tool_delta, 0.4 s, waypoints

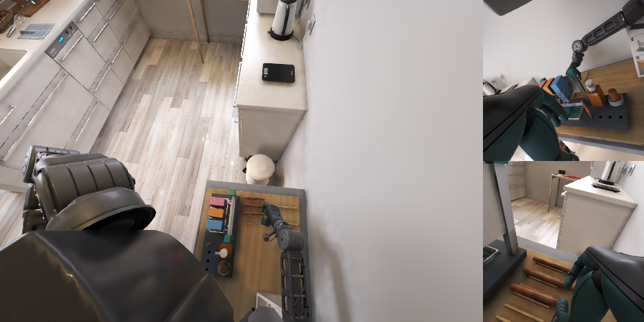R 101 832 66, -37 93 -1, 9 5 100, 9, tips 18 30 106, 18 63 108, 6 44 74, -10 40 66. L -343 644 -129, 20 98 5, -82 20 -53, 52, tips 15 -13 125, 23 -81 126, 7 -80 125, -10 -40 66. Base. Camera 887, 0 92 39, 100 0 0

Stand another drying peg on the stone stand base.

R488504541498501501501t500500500i500501500m500500499r500500500 L500500500500500500501m500501500r500500500 B500500500
